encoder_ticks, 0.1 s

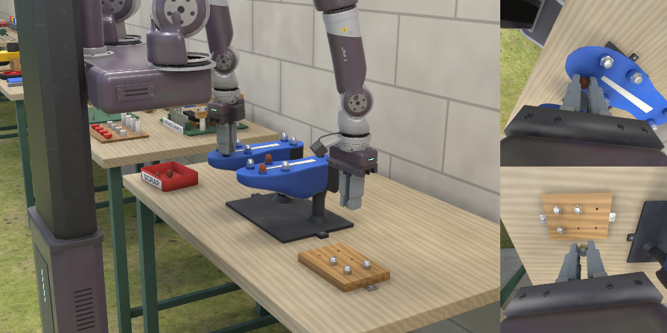R joints 22 38 59 70 10 13 -41, 386 -313 151, 2 3 -100, -17 99 3, 16. L joints -29 5 88 77 -5 10 -31, 287 67 191, 1 1 -100, 90 43 1, 16. Torso joints 936. Base. Camera -439 -1363 641, 46 84 -30, 87 -49 -1
2300,2478,2718,2849,2157,2193,1580,16,1719,2103,3050,2920,1994,2165,1697,16,936,0,0,2048

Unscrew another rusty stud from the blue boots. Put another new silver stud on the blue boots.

2287,2397,2741,2884,2140,2221,1363,12,1718,2082,3077,2906,1993,2174,2052,0,936,0,0,2048
